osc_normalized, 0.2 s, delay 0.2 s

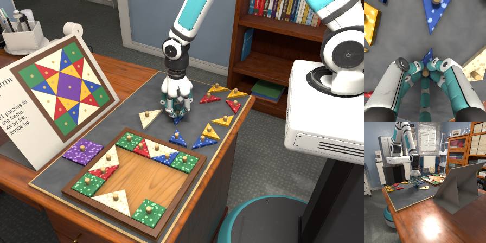R 515 -56 45, -1 0 -100, 87 -49 -1, 22, tips 0 -19 146, 18 -6 146, 11 15 146, -12 16 146, -17 -5 147. Base. Camera 241 770 704, 23 -74 -63, -95 -30 1

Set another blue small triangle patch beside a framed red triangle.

[0.000, 0.002, -0.002, 0.000, 0.000, 0.000, 0.88, 0.000, 0.014, 0.000, -0.012, 0.003, 0.001, -0.009, -0.012, 0.001, 0.012, -0.013, 0.001, 0.011, 0.003, 0.000, 0.000, 0.000, 0.000]
